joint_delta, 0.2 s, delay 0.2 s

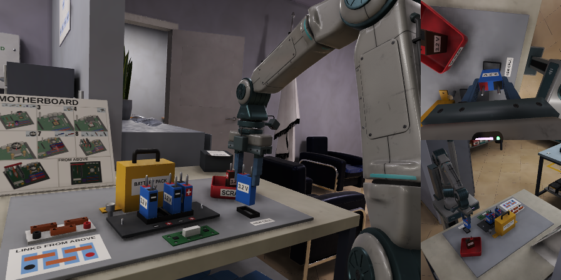R joints 35 13 27 107 -7 62 74, 490 -89 106, 0 0 -100, -98 -18 0, 50. Torso joints 570. Base. Camera -85 383 289, 85 -52 -12, -52 -85 6

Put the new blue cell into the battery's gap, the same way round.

R497495530476500535347494 B500500500
